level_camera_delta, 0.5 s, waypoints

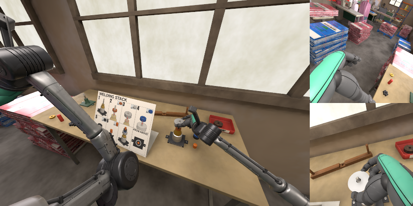R 138 412 433, -59 63 50, 64 0 77, 34, tips 15 12 124, 14 77 125, 6 45 63, -10 43 56, -22 41 51. L -422 142 289, -42 60 68, 85 0 53, 96, tips 15 12 123, 21 -106 124, 4 -106 125, -13 -107 122, -28 -104 102. Base. Camera 567, -1 54 84, 100 1 0

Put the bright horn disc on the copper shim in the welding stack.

R500533499500500500476t500509499i502491499m500500500r500500500l500500500 L500500500 B500500500
